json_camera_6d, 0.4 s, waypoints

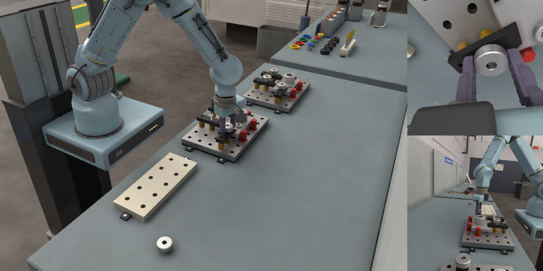R 64 -24 1074, 0 83 56, 75 -37 55, 35. Base. Camera 667, 0 -83 -56
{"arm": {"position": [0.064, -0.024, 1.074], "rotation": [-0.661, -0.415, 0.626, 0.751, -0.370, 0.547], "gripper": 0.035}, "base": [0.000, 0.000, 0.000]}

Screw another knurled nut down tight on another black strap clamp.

{"arm": {"position": [0.061, -0.030, 1.088], "rotation": [0.173, -0.544, 0.821, 0.985, 0.094, -0.145], "gripper": 0.000}, "base": [0.000, 0.000, 0.000]}
